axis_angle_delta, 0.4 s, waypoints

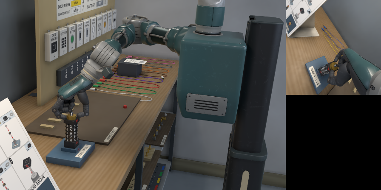R 435 16 125, 0 1 -100, 84 54 0, 19, tips 17 23 106, 17 71 108, 6 44 74, -10 40 66, -21 38 59. Base. Camera 16 1088 605, 17 -93 -32, -98 -20 6

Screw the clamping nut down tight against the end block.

position: 0.1 -0.1 0.2; gripper: 1.5; thumb: 0.1 0.4 0.0; index: 0.1 -0.4 -0.1; middle: 0.0 0.0 -0.1; ring: 0.0 0.0 -0.1; little: 0.0 0.1 0.0
base: 0.0 0.0 0.0
